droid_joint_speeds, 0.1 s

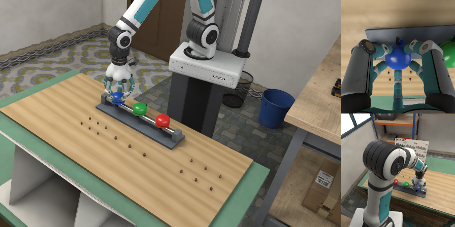R joints 32 17 123 0 40 -51, 425 -229 100, 0 0 -100, 95 33 0, 49, tips 0 -32 146, 31 -10 146, 19 27 146, -19 26 146, -31 -10 146. Torso joints 602. Base. Camera 1396 268 812, -78 -21 -58, -34 93 12

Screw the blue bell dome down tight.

[0.00, 0.00, -0.01, 0.00, 0.01, 0.85, 0.79, 0.000, 0.000, 0.000, 0.000, 0.000, 0.000, 0.000, 0.000, 0.000, 0.000, 0.000, 0.000, 0.000, 0.000, 0.000, 0.000, 0.000, 0.000, 0.00]
